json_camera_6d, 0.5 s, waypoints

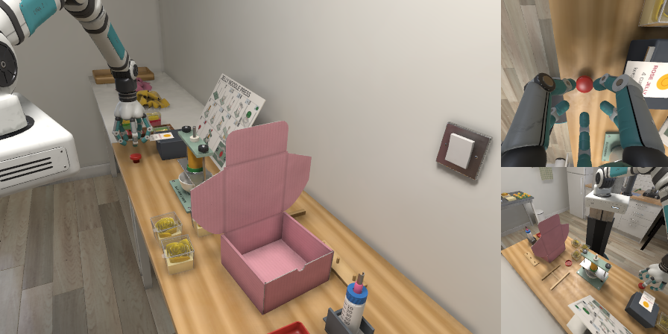R -430 -101 1285, -3 89 46, 88 25 -41, 55, tips 0 -35 146, 34 -11 146, 21 29 146, -21 29 147, -33 -11 146. Base. Camera 606, 3 -89 -46
{"arm": {"position": [-0.430, -0.101, 1.285], "rotation": [0.478, -0.387, 0.789, 0.878, 0.245, -0.412], "gripper": 0.055, "thumb": [0.000, -0.035, 0.146], "index": [0.034, -0.011, 0.146], "middle": [0.021, 0.029, 0.146], "ring": [-0.021, 0.029, 0.147], "little": [-0.033, -0.011, 0.146]}, "base": [0.000, 0.000, 0.000]}

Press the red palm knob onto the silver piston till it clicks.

{"arm": {"position": [-0.431, -0.046, 1.311], "rotation": [0.479, -0.387, 0.788, 0.877, 0.246, -0.413], "gripper": 0.055, "thumb": [0.000, -0.035, 0.146], "index": [0.034, -0.011, 0.146], "middle": [0.021, 0.029, 0.146], "ring": [-0.021, 0.029, 0.146], "little": [-0.033, -0.012, 0.146]}, "base": [0.000, 0.000, 0.000]}
